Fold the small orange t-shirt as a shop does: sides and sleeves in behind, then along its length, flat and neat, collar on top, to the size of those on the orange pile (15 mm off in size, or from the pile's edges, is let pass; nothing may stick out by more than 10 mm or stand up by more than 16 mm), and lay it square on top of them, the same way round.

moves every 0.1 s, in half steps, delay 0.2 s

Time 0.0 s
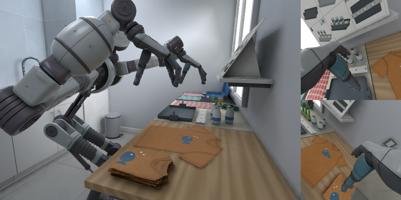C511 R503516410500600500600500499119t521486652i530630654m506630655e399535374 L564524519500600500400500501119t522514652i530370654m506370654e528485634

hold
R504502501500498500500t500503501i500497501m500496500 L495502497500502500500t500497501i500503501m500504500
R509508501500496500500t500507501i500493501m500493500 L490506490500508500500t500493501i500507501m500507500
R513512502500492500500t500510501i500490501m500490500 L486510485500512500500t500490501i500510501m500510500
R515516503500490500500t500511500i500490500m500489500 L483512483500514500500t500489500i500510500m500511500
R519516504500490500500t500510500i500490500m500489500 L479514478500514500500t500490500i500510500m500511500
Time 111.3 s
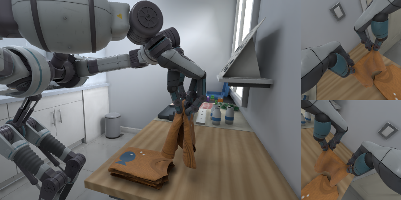C511 R522532372501600507600499499001t522544654i531565656m507566655e386481337 L532531401497600494418501557000t522458654i531438655m505439654e479489531

R494502477500502500500e490516493 L494504477
R495502479e492514494 L493502478500502500500
R494504481 L495502482
R496500485 L496500485
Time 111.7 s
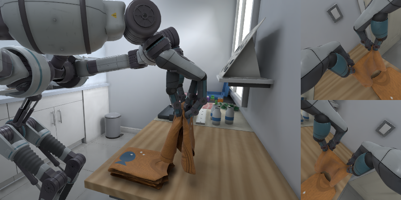C511 R521532367501600507600499498001t522544654i531565656m507566655e383483336 L530532396497600494418501557000t522458654i531438655m505439654e478490526

R496500488 L496502488
R498500492
L499500497
L500500500
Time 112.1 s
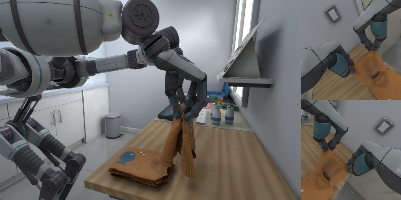C511 R520533364501600507600499498001t522544654i531565656m507567655e382485335 L530533393497600494418501558000t522458654i531438655m505439654e477491522

hold
hold
R498500499
hold
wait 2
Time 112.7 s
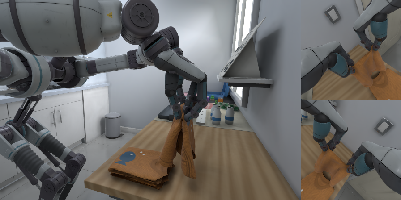C511 R520533364501600507600499498001t522544654i531565656m507567655e382485335 L530533393497600494418501557000t522458654i531438655m505439654e477491522

hold
R504500498 L506500499498500499500
R509500494499500497500 L511500495
R513502492 L513502495499500497500
R513504492498500496500 L513504492
R515504493498500496500 L514504490498500496500e498496489
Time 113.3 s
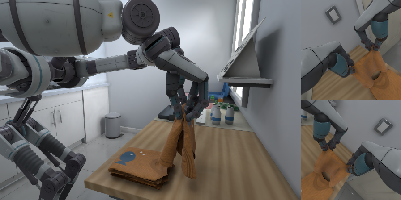C511 R521533363502600506600498498001t522544654i532565656m507567655e382485335 L531533392498600493418502557000t522458654i531438655m505439654e477491522

R516506491498500496500 L516504491498502496500
R514508490498500496500 L515506493499502494500
R513510492499500494500 L515512493499500494500
R509512494499502494500 L512512494497500493500
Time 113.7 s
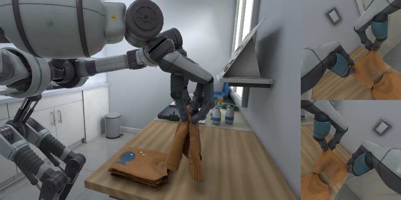C511 R525534361505600505600495498001t522545654i532565656m507567655e384485336 L534533390500600493419505558000t522458654i531438655m505439654e477491520

R505514496497502493500 L508514496497500493500
R501518498497500491500 L503520499497500491500
R499526497496500488500 L500526500495502489500
R498532499496500488500 L498532499496502488500
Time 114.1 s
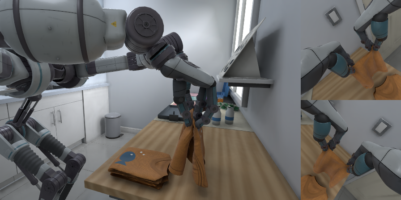C511 R527537360509599504600491497001t522545654i532565656m507567655e384486335 L537537389505599491419509558000t522458654i531438655m505439654e477493519

R498534499496502488500 L498534499496502488500
R496528499495502489500 L497528501496500488500
R492520502497500491500 L493518503497500491500e504504519
R481512506497500491500 L481512506497500491500e504498522
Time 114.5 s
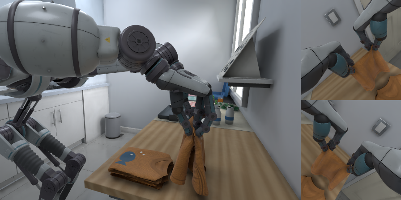C511 R527543359518598501598482497001t522545654i532565656m507567655e380489334 L537543388514598488421518558000t522458654i531438655m505439654e478496522

R470510508497500491500 L470510511497500491500e506494523
R465506512497500491500 L465508512497500493500
R462508513498500492500 L464506514497500493500
R466506511499500494500 L466504511497500493500
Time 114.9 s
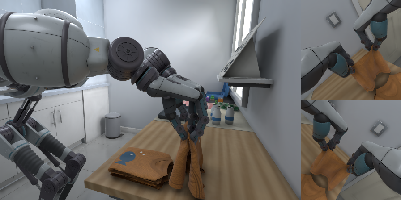C511 R523546361525597498597475497001t522545654i532565656m507567655e374492332 L532546390521597486422525558000t522458654i531438655m505439654e479497527

R470506508498500496500 L469506510499500494500
R472504510498500496500 L472504510501500496500
R472504510499500494500 L473504511499500497500
R473502508499498494500 L474502509498500496500e501494516
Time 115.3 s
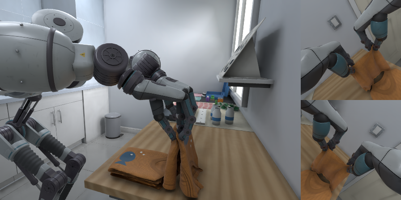C511 R516547363529596497596470498001t522545654i532565656m507567655e366496329 L526547392526595484423530557000t522458654i531438655m505439654e480497532

R475502507498498496500 L475502507499502494500
R478502507498500496500 L477500509
R478502507 L480502508499500497500
R481502506499500497500 L481502506
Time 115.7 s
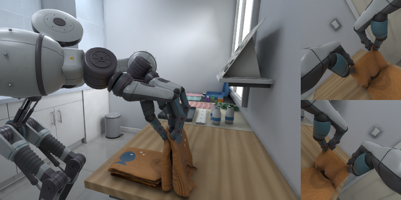C511 R510547365533594496594467499001t522545654i532565656m507567655e360499328 L520547394529594483425533557000t522458654i531438655m505439654e481496535

R484502506 L482502505499500497500
R485502504499500497500 L485500504499500497500
R488500504 L489502505
R493500503
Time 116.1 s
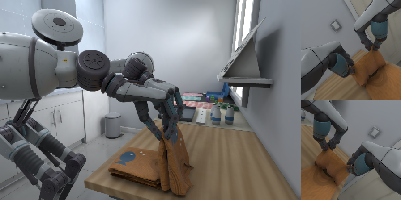C511 R507548366535594495594465498001t522545654i532565656m507567655e356501328 L516547395531593482426535557000t522458654i531438655m505439654e481497536

L499500502
hold
hold
hold
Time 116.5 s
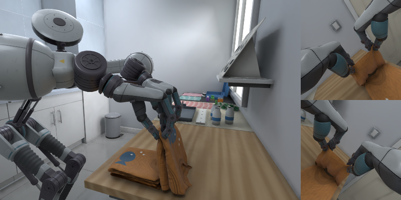C511 R505548367536593495593464499001t522545654i532565656m507567655e354501327 L515547396531593482426536557000t522458654i531438655m505439654e481497537

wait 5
R494504501498500499500 L494504501499500497500
R489508502499500497500 L491508503
R486510503499500497500 L487510505498500496500
R483510503498500496500 L484510506498500496500e501504506
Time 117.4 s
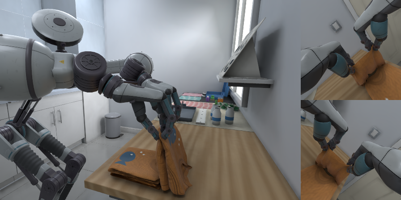C511 R505548367536593494593464499001t522545654i532565656m507567655e354502327 L515548396532593482426536557000t522458654i531438655m505439654e481497537

R482514505496500495500 L481514506499500494500e501502503
R479516505499500494500 L479516505499500494500e501506503
R477518506499500494500 L477520506499500494500e502514504
R477520506497500493500 L478520507499500494500e501510506
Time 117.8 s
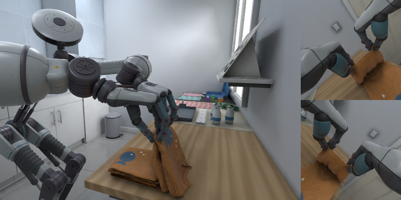C511 R501551368539592493592461499001t522545654i532565656m507567655e350504327 L511550397535592481427540556000t522458654i531438655m505439654e481498538

R474522509497500493500 L474522509497500493500
R473520508498500492500 L473520508497500493500
R470526508497500493500 L470526508497500493500
R470526508497500493500 L470524508498500492500
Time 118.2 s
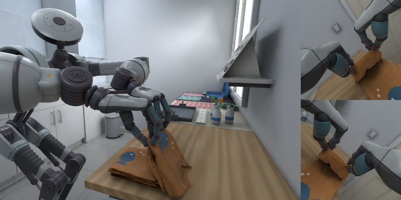C511 R496555369544590492590456499001t522545654i532565656m507567655e345507327 L506554398539590479429544555000t522457654i531438655m505439654e482501539

R469526510497500491500 L469526510497500491500e502514501
R469526510497498491500 L469526510497500491500
R467526509497498493500 L469526510498500492500
R467526509497500493500 L469524510500500493500
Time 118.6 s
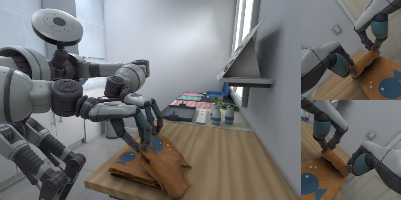C511 R490560371549586490587450501001t522545654i532566656m507567655e338511327 L500560400545586477432550554000t522457654i531438655m505439654e482505540

R468528512497500493500 L468530512499500494500
R469528510497500493500 L468528512497500493500e499518497
R470528511499500494500 L470526511497500493500
R472526510499500494500 L470526511499500494500
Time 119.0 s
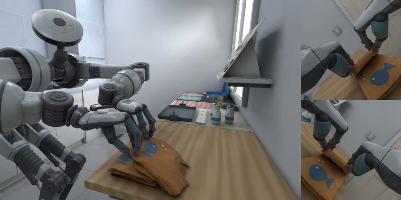C511 R483565373554583488584446502001t522545654i532566656m507567655e331515328 L493565402549584476435554553000t522457654i531438655m505439654e482510540

R472526510499500494500e478506504 L472526510499500494500
R472524510496500495500 L472522510499500494500
R472520510498500496500 L473520511499500494500
R476516510499500494500 L476518510499500494500e499510494
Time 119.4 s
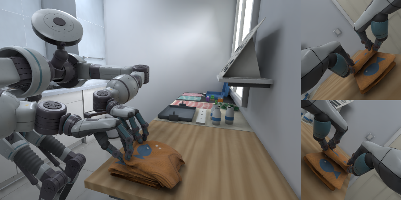C511 R477571376558581487582442502001t522545654i532566656m507567655e325517329 L487570404553581474437558552000t522457654i531438655m505439654e482514539

R477514509 L476514510e499506494
R478512507499500497500 L479512510499500497500e499508497
R480510508 L480510508499500497500e499508497
R483508508498500499500 L483508508
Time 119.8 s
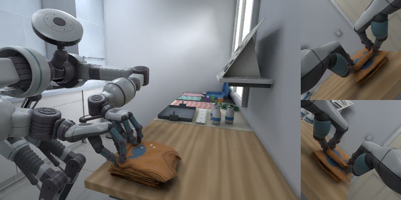C511 R472574378560579486580440503000t522545654i532566656m507567655e321519330 L482574407555579473439560552000t522457654i531438655m505439654e482517538

R484508506498500499500 L485508507
R487508505 L488508506501500498500
L492506504
R497504501
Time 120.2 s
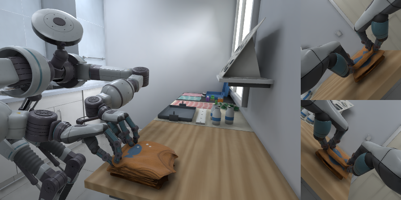C511 R469575379561578486579438503000t522546654i532566656m507567655e317521331 L479575408557578473440561551000t522457654i531438655m505439654e482519538

L500504500
hold
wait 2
R507494497501500503500 L506494499501500503500
R511486495501500506500 L511486495503500507500
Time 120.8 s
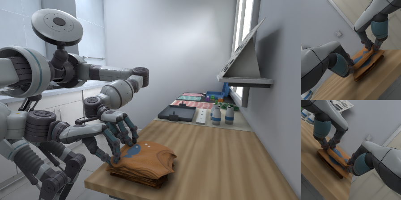C511 R468575380561578486579438503000t522546654i532566656m507567655e316521331 L478575408557577473441562552000t522457654i531438655m505439654e482519537

R516478494503498507500 L516478494503500509500e503476507
R516474494504498508500t503531487i497477490m500490495 L518474495503500509500t504465486i497522489e503472509
R519470494503500509500t502525491i497482493m500492496 L519470494503500509500t504464485i497523489e502476508
R522468493502502511500t501520493i498485494m500494497 L522468493503500509500t504465486i497523489e502476511
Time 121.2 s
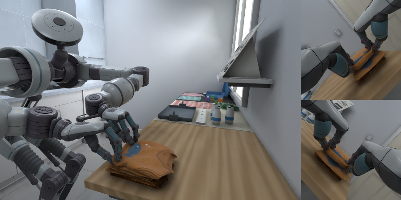C511 R470573379559580487581441503000t522546654i532566656m507567655e318520331 L480573407554580474438559552000t522457654i531438655m505439654e482517538

R526466491503500509500 L525466493503500509500t504465486e502472511
R526464491503500509500 L525464493503500509500t504463485i497525488e502470511
R530460489503500509500t502522493i499483494m500493497 L528462490503500509500e499470504
R532460488503500509500t501520493i499484494 L531460490503500509500e500472507
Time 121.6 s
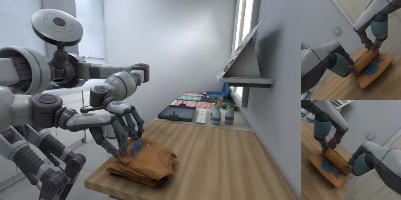C511 R474567377553584489585447502001t521545654i530567656m506567655e322518330 L484566406548584476434553554000t522456654i531437655m505439654e482511540

R536458486503500509500 L535458488503500509500t504463484e499472504
R536458486503500509500 L538460487502500511500e499472504
R541456487503500509500 L541458487502500511500e499472504
R543454486503500509500t502523493 L544454489503500509500e498468503
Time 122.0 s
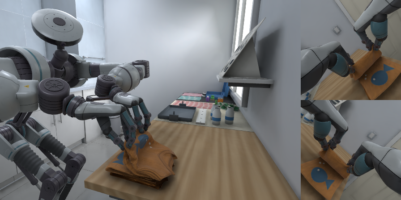C511 R480559375546588491589453500001t521543655i531563655m506566655e329514328 L490558404542588479431547555000t522456654i531437655m505438655e482505541

R546454490505498511500 L547454491503500509500e498472503
R549452492503498509500t502525492i498487495 L549452492502500511500e497472501
R551454496503500509500t502523493i498488495 L550454498502498511500e498474503
R553450500502500508500 L552448502502498508500e497472508
